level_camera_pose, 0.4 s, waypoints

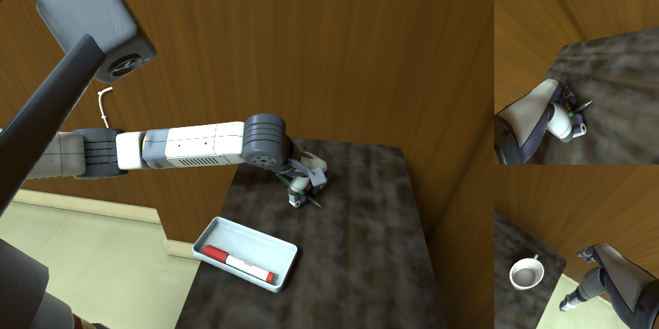R 18 195 0, 0 100 0, 98 0 -22, 96, tips 15 -12 123, 21 106 124, 4 106 125, -13 107 122, -28 104 102. L 105 486 466, 1 100 0, -78 0 -62, 13, tips 17 -28 106, 17 -67 108, 6 -44 74, -10 -40 66, -22 -39 60. Camera 1313, -4 64 77, 100 6 0
R505549250500600500598500478096t500500500i500500500m500500500r500500500l500500500 L526622366501600500422500438013t500500500i500500500m500500500r500500500l500500500

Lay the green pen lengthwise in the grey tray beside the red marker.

L526623366501600500422500437011t500498500i500503500m500500499
